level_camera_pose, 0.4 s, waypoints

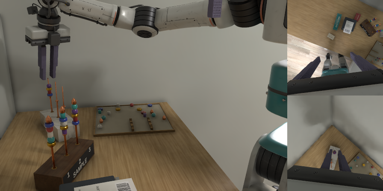R -324 236 918, -18 97 18, 71 0 71, 24. L 162 13 422, 0 100 0, -66 0 75, 128. Base. Camera 416, 0 32 95, 100 0 0
R419559479482597518571500571024 L540503356500600500434500575128 B500500500

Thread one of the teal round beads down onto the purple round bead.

R432552482482597519573500568024
